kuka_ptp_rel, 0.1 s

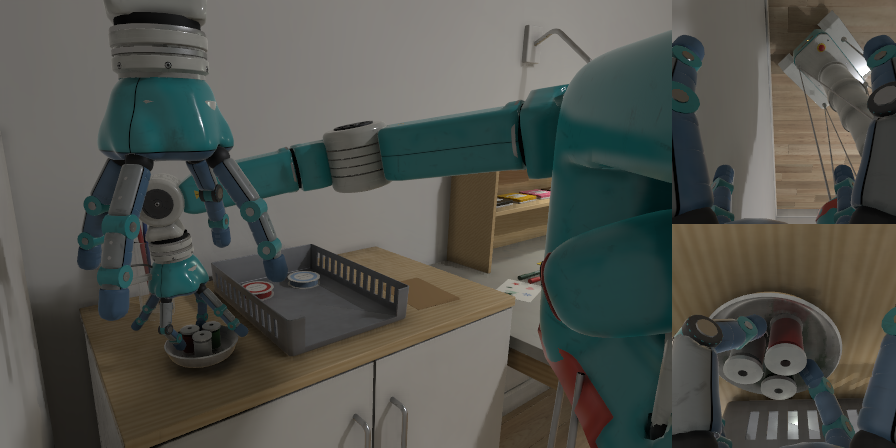R joints 75 38 -76 47 -91 85 -62, 587 -305 902, -10 -5 -99, -8 -100 6, 38, tips 0 -26 123, 95 0 110, 0 25 123, -91 0 113. L joints 138 23 -120 85 -30 63 -33, 419 -5 1127, 0 0 -100, 0 -100 0, 126, tips 0 73 123, 73 0 123, 0 -73 123, -73 0 123. Torso joints 486. Camera 251 282 1230, 17 -96 -23, -98 -18 0

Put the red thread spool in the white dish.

R: PTP_REL {A1 1.03, A2 0.81, A3 0.28, A4 0.87, A5 0.38, A6 1.25, A7 0.31}
R: GRIP(42.7)
